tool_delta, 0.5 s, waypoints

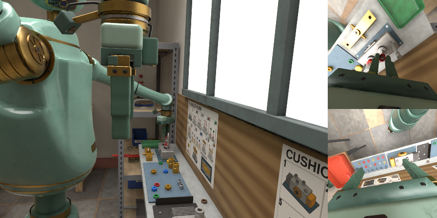R -55 65 309, 0 100 0, -10 0 99, 110. L 22 366 1286, 0 100 0, 73 0 68, 18. Base. Camera 480, 0 16 99, 100 -3 0

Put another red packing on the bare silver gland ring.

R500500500 L501500500500501500505 B500500500
